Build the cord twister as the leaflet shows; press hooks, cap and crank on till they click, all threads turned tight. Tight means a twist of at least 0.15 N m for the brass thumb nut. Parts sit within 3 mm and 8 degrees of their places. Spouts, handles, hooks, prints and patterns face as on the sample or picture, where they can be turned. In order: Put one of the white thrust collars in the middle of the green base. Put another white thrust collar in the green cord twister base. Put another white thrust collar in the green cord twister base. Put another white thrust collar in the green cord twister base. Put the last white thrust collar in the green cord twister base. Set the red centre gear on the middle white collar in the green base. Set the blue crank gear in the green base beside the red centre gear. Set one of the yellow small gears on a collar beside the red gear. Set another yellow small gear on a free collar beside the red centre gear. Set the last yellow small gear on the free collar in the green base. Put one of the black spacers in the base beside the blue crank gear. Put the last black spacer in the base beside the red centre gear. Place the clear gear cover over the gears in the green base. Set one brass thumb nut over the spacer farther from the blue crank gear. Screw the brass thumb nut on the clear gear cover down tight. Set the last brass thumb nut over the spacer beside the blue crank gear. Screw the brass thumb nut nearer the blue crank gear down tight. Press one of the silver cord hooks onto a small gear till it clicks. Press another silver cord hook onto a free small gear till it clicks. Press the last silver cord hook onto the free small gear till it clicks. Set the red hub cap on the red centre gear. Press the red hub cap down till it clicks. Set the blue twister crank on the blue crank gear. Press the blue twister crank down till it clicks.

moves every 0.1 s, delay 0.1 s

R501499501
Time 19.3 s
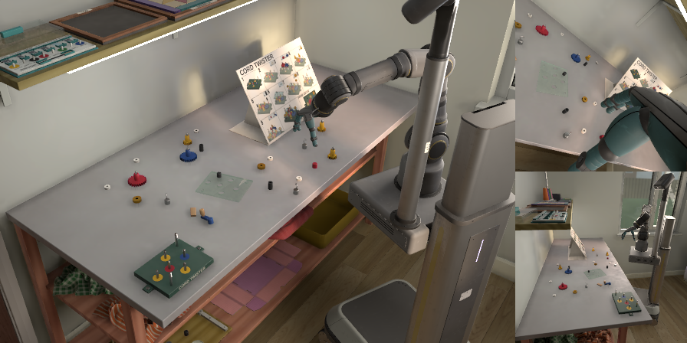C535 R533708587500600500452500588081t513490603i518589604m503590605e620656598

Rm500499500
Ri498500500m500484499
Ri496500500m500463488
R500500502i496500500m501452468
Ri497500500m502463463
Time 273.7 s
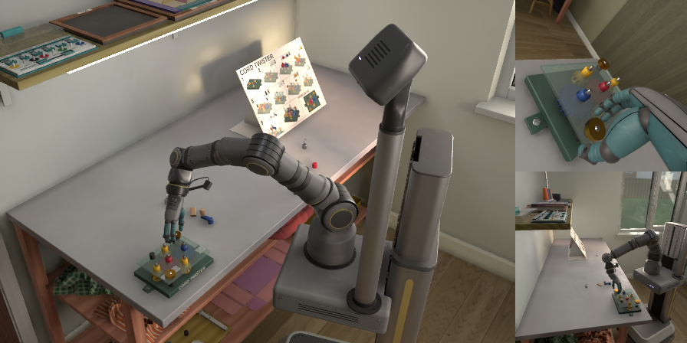C535 R440765545500600500471500404044t513511605i520567605m506568606e502686528

hold
Rt499503500i500497500m499497500
Rt499505500i500495500m499494500
hold
Rt500504500i500495500m500494500
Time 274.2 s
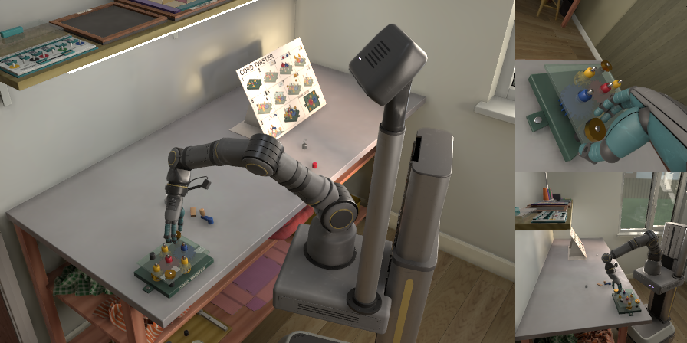C535 R440765545500600500471500404038t512514605i520564605m505564606e501686528

Rt500504500i500495500m500494500
Rt500504500i500495500m500494500
Rt500504500i500495500m500494500
Rt500504500i500495500m500499499
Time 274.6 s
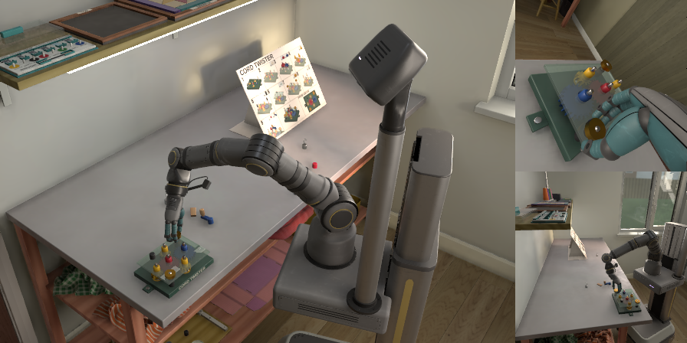C535 R440765545500600500471500404028t513518605i520558605m505558606e501686528

Rt500505500i500494500
Rt500505500i499500500
Rt501511497i499494498m500492498
Rt502520493i498488496m500487496
Rt502522492i498486495m500486495
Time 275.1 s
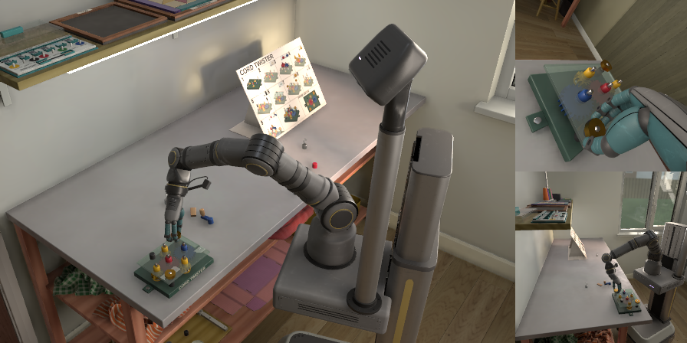C535 R440765545500600500471500404021t512522604i520556605m505556605e501686528

Rt503523492i498486496m500486495
R501499501500502500500t503526490i497485495m499486494
R501499501500510500500t504529488i497483494m499484493
R501499501500521500500t504530487
R500499501500536500500
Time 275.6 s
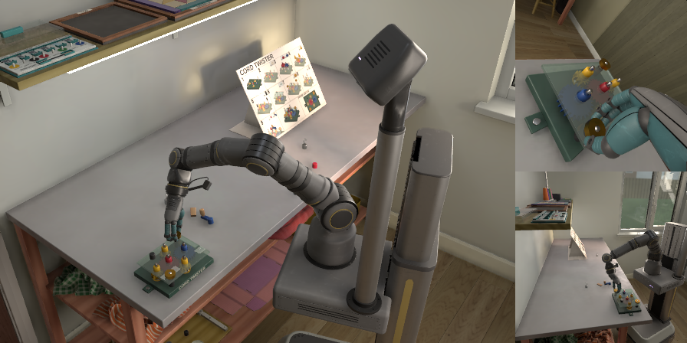C535 R440765545500600500462500407020t512523604i520556605m505556605e503685528

R500499501500548500500e527478484
R500499501500556500500
R501499501500559500500
R501499501500560500500e536480481
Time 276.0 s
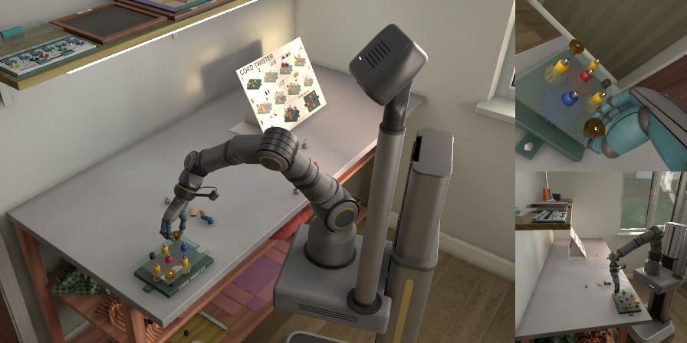C535 R440765545500600500417500444020t513523604i520556605m505555605e513677522

R501499501500560500500
R501500501500560499500
R501501502500560499500e515509452
R501501502501559500500
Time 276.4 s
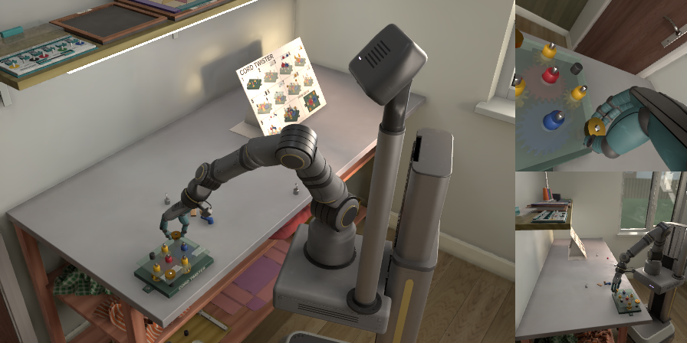C535 R440766545502600499401502511020t513523604i520556605m505556605e522674514

R501499502502558500500
R500498501502550501500
R500498502502540501500
R501499502502525500500
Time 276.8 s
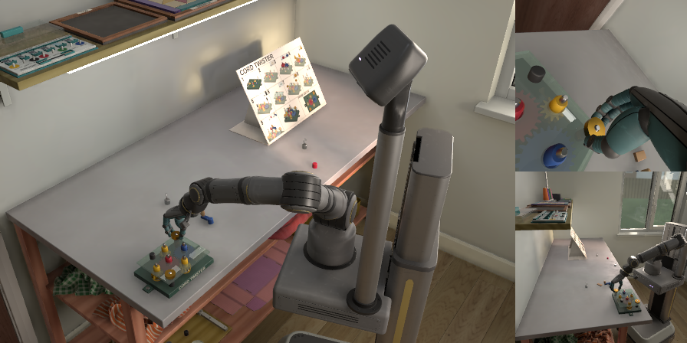C535 R440765545500600499424501565020t511523604i520556605m506556605e522693487

hold
hold
hold
hold
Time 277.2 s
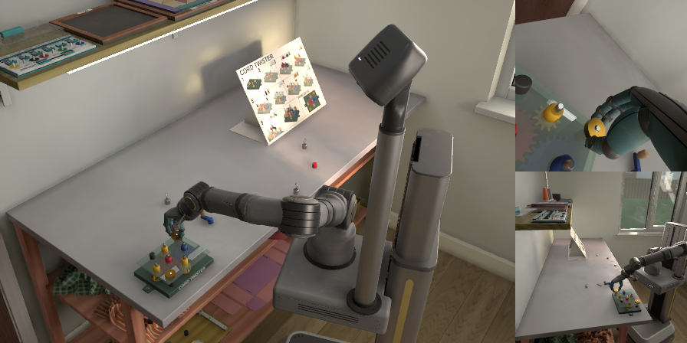C535 R440766545500600500431500573020t510523604i520555605m506556605e522698483

R501499503500507499500
R501499503500515499500t507530487
R502499503500527499500e491540484
R502499503500534500500
R502499503500534500500
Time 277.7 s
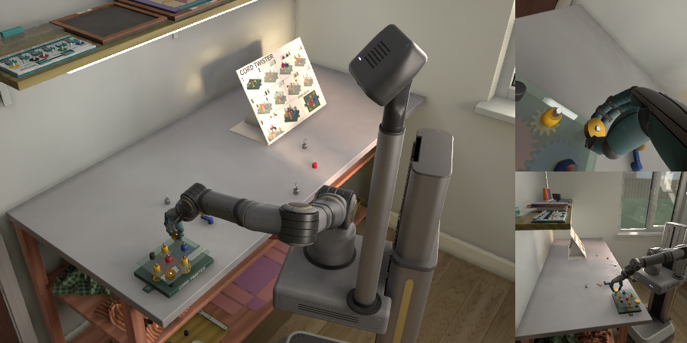C535 R440766545500600500446500584020t510523604i520555605m506556605e519708479

R503499503501529499500t509530487
R503499503501519499500
hold
Rt512530487
